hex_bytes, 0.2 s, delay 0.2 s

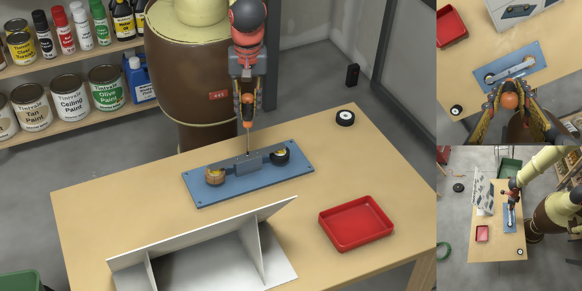R 40 921 1080, 0 100 -1, -100 0 2, 30. Base. Camera 1166, -3 70 72, 100 4 0

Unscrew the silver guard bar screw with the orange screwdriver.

8057EB7FC7F380DD3AD78800800800
